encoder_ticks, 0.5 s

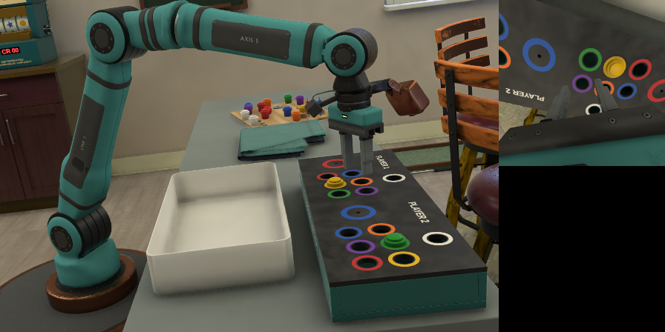R joints 37 24 78 0 78 -57, 724 -497 871, 0 -1 -100, -34 94 0, 44. Base. Camera 393 -1473 1238, 11 94 -32, 98 -16 -12
2466,2316,2938,2043,2935,1404,44,0,0,2048

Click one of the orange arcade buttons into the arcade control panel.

2355,2240,3049,2047,2901,1515,44,0,0,2048
